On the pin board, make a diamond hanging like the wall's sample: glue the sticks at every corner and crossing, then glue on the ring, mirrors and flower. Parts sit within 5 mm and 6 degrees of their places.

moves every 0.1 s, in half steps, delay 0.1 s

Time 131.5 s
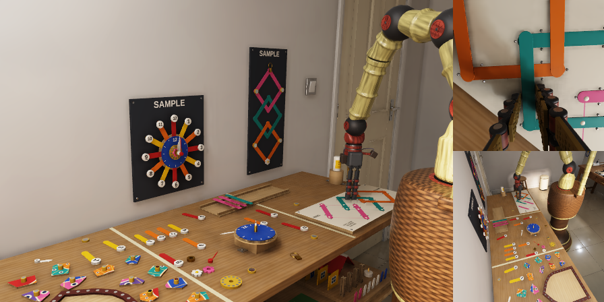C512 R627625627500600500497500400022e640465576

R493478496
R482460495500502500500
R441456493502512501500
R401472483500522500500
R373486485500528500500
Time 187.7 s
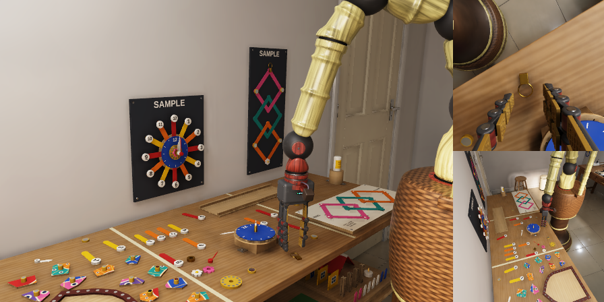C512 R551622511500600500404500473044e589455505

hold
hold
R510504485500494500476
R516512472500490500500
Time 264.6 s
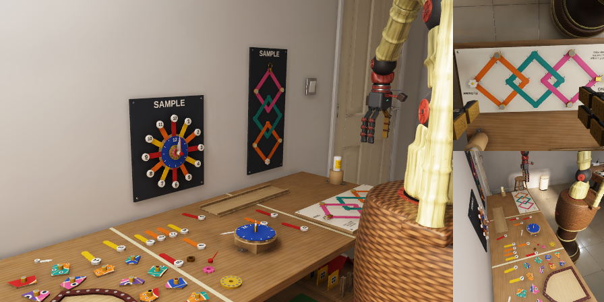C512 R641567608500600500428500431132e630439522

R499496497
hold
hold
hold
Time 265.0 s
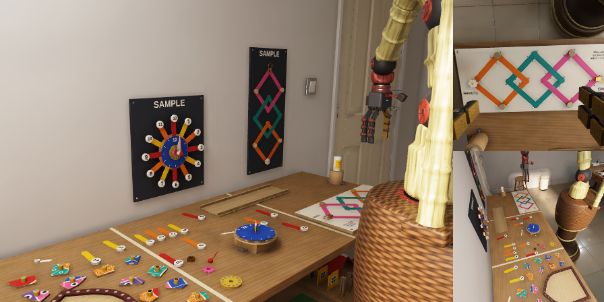C512 R641567609500600500428500431132e630439522

hold
hold
hold
hold
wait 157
done
